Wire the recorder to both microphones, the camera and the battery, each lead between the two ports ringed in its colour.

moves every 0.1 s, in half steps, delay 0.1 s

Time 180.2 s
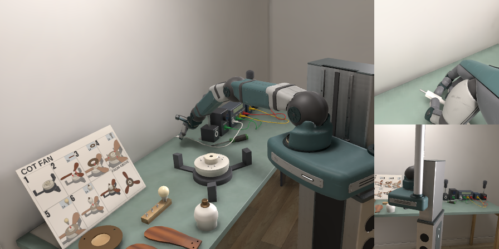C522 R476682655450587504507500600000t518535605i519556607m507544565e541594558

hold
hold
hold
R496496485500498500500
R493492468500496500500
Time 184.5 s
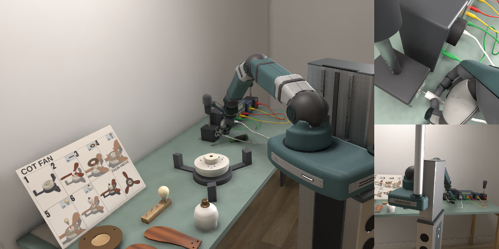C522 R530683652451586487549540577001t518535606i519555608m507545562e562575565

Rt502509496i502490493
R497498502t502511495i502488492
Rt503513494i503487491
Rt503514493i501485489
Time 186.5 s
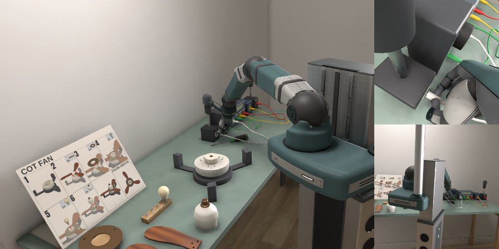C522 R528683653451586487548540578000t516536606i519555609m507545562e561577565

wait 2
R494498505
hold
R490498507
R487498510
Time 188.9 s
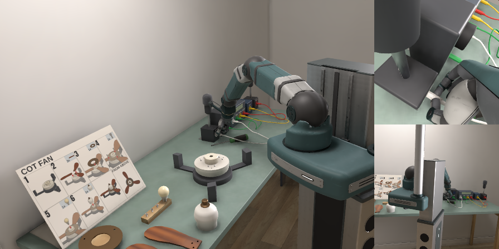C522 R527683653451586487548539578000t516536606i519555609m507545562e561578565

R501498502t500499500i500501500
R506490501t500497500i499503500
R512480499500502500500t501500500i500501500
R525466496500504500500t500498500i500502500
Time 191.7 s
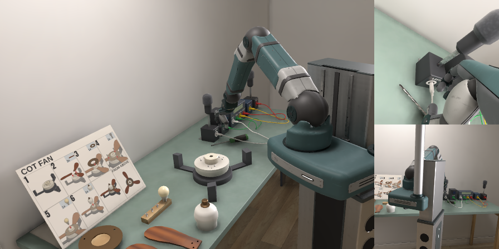C522 R530668638509599506456498590015t517526607i517569608m507543574e561550554

R474530502527448467500
R476538508527452469500
R478546511525458471500
R482554513520468477500
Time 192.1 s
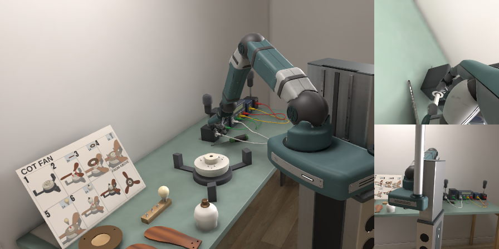C522 R526674640525591532426497567015t517526607i517569608m507543574e556555555

R487560512515478484500
R493552508508486491500
R497540502504494495500
R498528501
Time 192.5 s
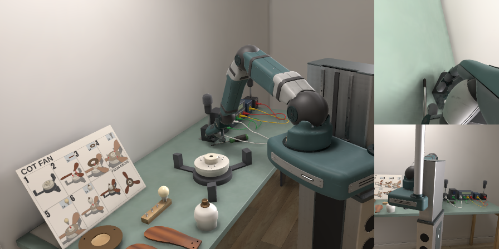C522 R524686643529585544416500555015t517526607i517569608m507543574e553566559

R500522500
R502512493
R504504485
R503498478500502503500
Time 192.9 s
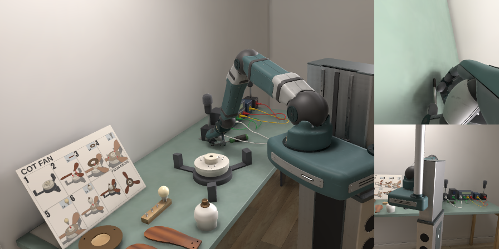C522 R524690642529585545416500554015t517526607i517569608m507543574e553570560

R505500474495504504500
R507500472492508506500
R509500468488514511500
R510500467487518512500
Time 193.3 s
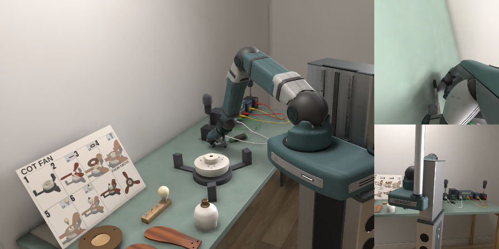C522 R525690636528587540419499558015t517526607i517569608m507543574e553567559

R513500468487518512500
R514500469486518511500
R515500471486518511500
R515500471486518511500
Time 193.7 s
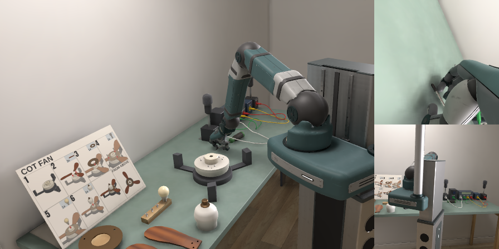C522 R528690629524593527427499569015t517526607i517569608m507543574e554563558

R518500471487520510500
R518500474490516510500
R517500477492512506500
R516500481
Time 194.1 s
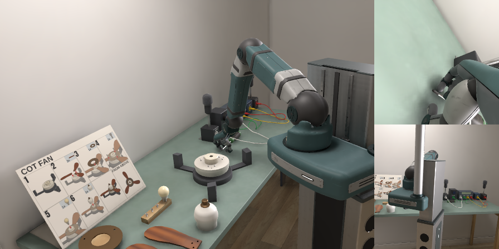C522 R531690622520597517437499577015t517526607i517569608m507543574e555559557

R513500488498504501500
hold
R502500499500500500500
hold
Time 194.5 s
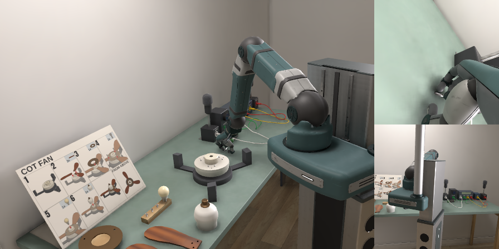C522 R533690620519597515439500579015t517526607i517569608m507543574e556558557

hold
R502500506
R504500515500502500500
R504500522
R504500525500502500500
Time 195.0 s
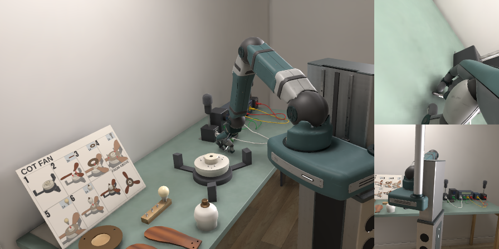C522 R534690622519597515439500579015t517526607i517569608m507543574e557559557

R503500528
R502502526500502500500
R499502526
R495500524
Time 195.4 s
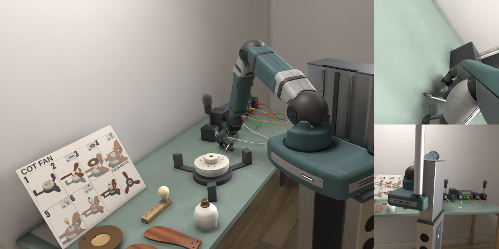C522 R534690628520597515440500580015t517526607i517569608m507543574e557561559

R489500518500498500500
R482500513
R480500510500496500500
R483500508
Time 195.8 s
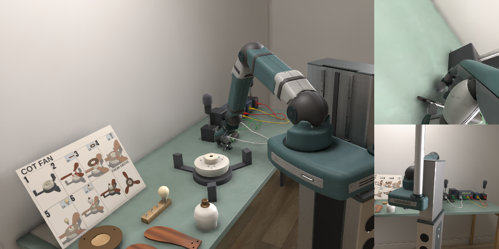C522 R531691631520597514439500580015t517526607i517569608m507543574e557563559

R485500506
R486500505500498500500
hold
hold
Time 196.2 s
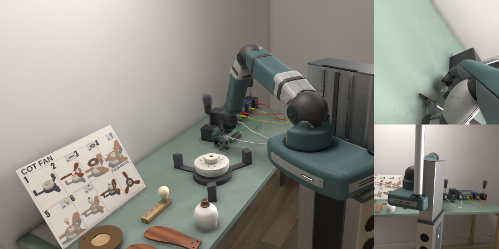C522 R528691633520597515438501579015t517526607i517569608m507543574e555565560

hold
R503490498
R506478495
R508460494500502500500
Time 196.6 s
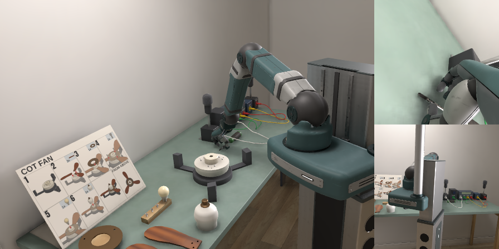C522 R529689633520597515438500579015t517526607i517569608m507543574e555564559

R511446492
R518428487500502500500
R523414480500502500500
R531410471500504500500
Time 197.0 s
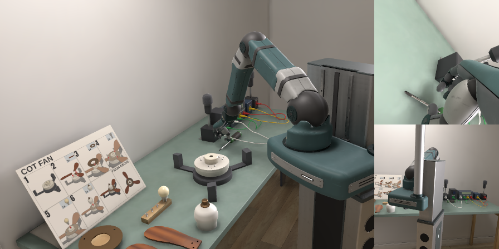C522 R532676630520597515439500579015t517526607i517569608m507543574e558554555

R538416461500504500500t499494500i499505499
R544430452500506500500t498486506i498516509
R545444451497506500500t499481514i498526517
R537462459497504500500t499473516i499531514
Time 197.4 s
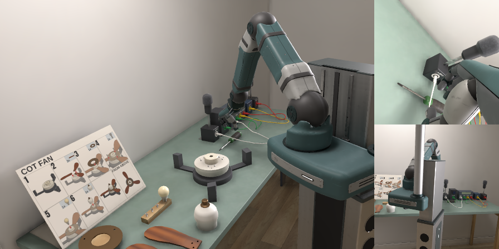C522 R540660621520597515442499581029t516517610i516579614m507543574e563537545

R525480473499502498500t501475511
R513492488t502482504
R505498496t500493500
Rt498497499
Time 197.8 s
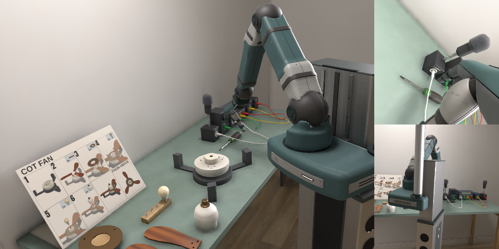C522 R544655616521597514443500582070t517490624i515605624m507543574e566531540

Rt498499500
hold
hold
hold
hold
